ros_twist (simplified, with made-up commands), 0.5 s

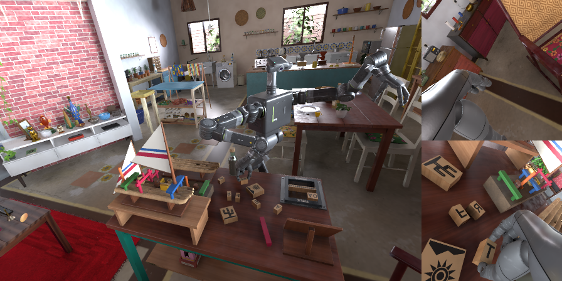R 220 -481 1003, -1 -2 -100, -39 -92 2, 23, tips 15 20 124, 15 71 126, 6 43 68, -10 40 61, -21 40 55. L 566 206 1344, 0 0 -100, -100 0 0, 96, tips 15 12 123, 21 -106 124, 4 -106 125, -13 -107 122, -28 -104 102. Base. Camera 891 -1081 1710, -76 47 -45, 56 82 -10

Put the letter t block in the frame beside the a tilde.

right_twist: {linear: {x: 0.272, y: 0.093, z: 0.029}, angular: {x: 0.00, y: 0.00, z: 0.93}}
right_gripper: {position: 0.008}
right_thumb: {thumb_x: 0.000, thumb_y: 0.000, thumb_z: 0.000}
right_index: {index_x: 0.000, index_y: 0.000, index_z: 0.000}
right_middle: {middle_x: 0.000, middle_y: 0.000, middle_z: -0.009}
right_ring: {ring_x: 0.000, ring_y: 0.000, ring_z: -0.004}
right_little: {little_x: -0.001, little_y: 0.003, little_z: -0.005}
left_twist: {linear: {x: 0.003, y: 0.001, z: -0.001}, angular: {x: 0.00, y: 0.00, z: 0.00}}
left_gripper: {position: 0.096}
left_thumb: {thumb_x: 0.000, thumb_y: 0.000, thumb_z: 0.000}
left_index: {index_x: 0.000, index_y: 0.000, index_z: 0.000}
left_middle: {middle_x: 0.000, middle_y: 0.000, middle_z: 0.000}
left_ring: {ring_x: 0.000, ring_y: 0.000, ring_z: 0.000}
left_little: {little_x: 0.000, little_y: 0.000, little_z: 0.000}
cmd_vel: {linear: {x: 0.000, y: 0.000}, angular: {z: 0.000}}
